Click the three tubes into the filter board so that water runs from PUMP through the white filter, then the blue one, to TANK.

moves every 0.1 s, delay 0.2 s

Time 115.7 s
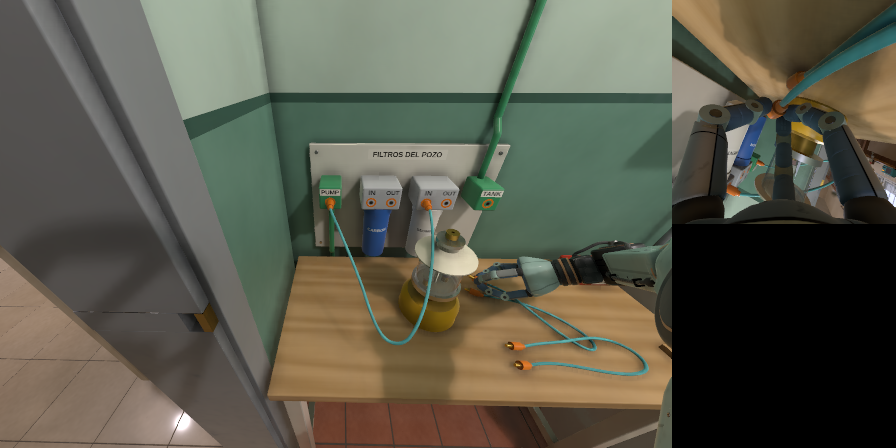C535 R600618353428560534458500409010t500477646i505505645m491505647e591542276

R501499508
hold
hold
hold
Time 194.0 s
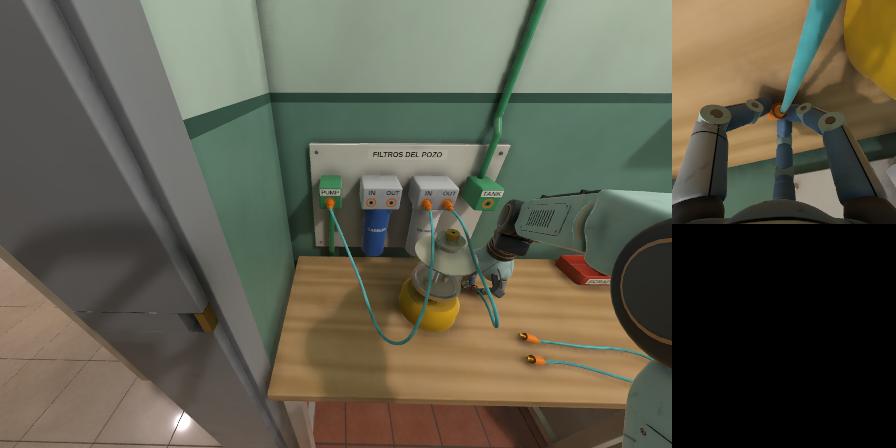C535 R598625355500599517435487575012t500478646i505506646m491507647e568528270

Rt500515493i495488494m503493497
Rm504491496
Ri496490495m505489495
hold
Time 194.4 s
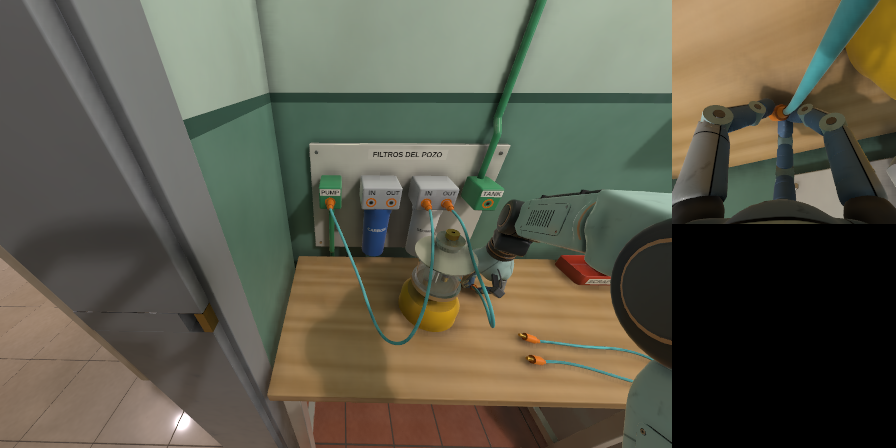C535 R598625355500599517435487575011t500481645i505507645m490507647e568528270

hold
R500486498m501498499
R500470496m502496499
R500458493m503494498
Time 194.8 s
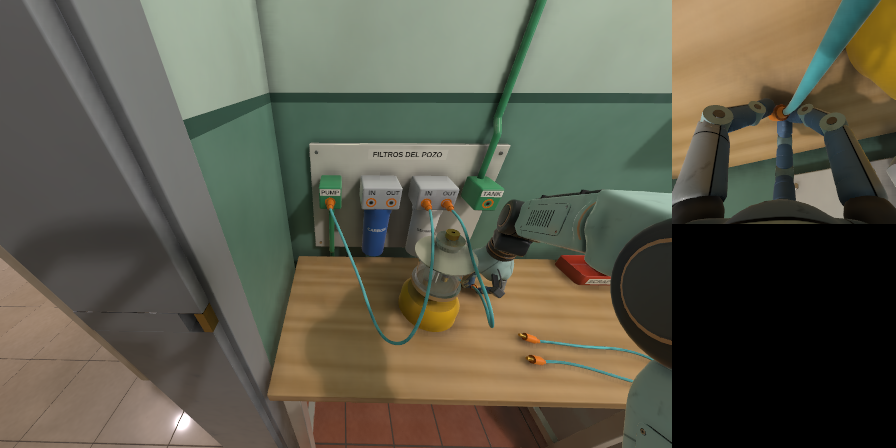C535 R598624355500599517435487575011t500480645i505507645m491507647e568528270

R500451493m504491498
R500448492500499499500m504490497
R499448492500498499500m504488496
R498446492501497498500
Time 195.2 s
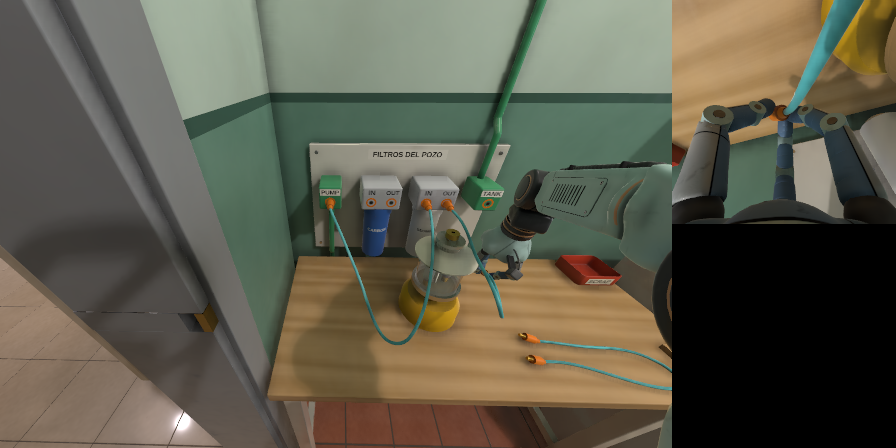C535 R598605352500598518435487575011t500481645i505508645m491507648e566524264

R498446492501496497500
R497448492501495497500
R496448493501495497500
R494447493502494497500
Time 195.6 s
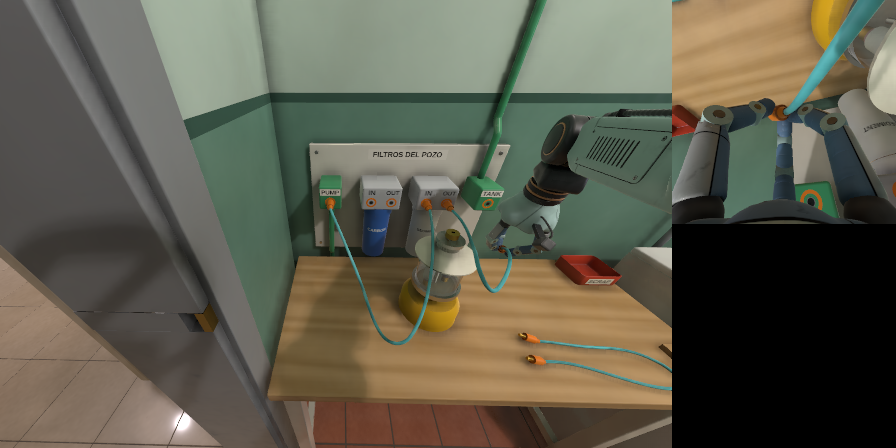C535 R597582349503598519431488571011t500481645i505508645m490507648e563520257

R492448493503493497500
R490448493503493496500
R488449493503492496500
R484450494504491495500
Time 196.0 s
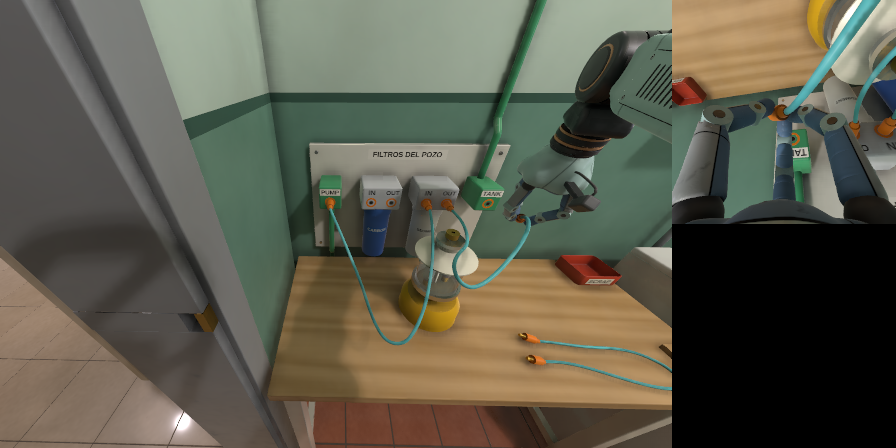C535 R594558346506597524424489564011t500481645i505508645m490506648e561518252

R480451494505490495500
R473454495506488494500
R468459497506486494500
R459469499508485494500
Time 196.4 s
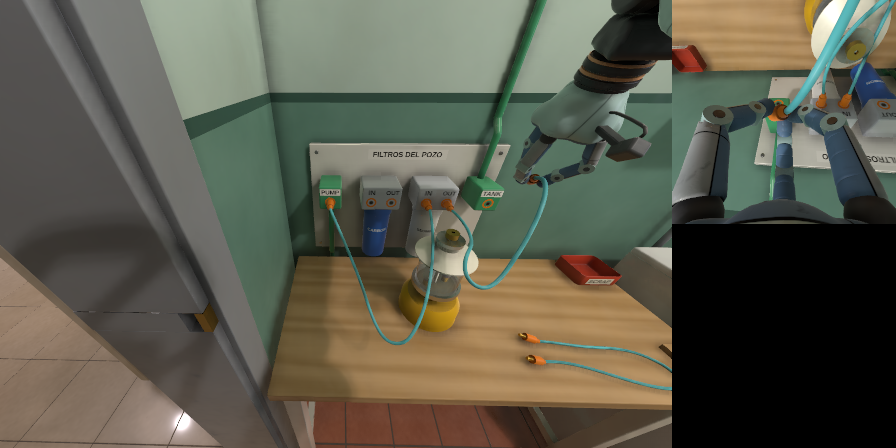C535 R587537343509595531415491552011t500481645i505508645m490506648e559517250

R453481501509484494500
R450496503509484495500
R451509506509485496500
R453520507508487497500
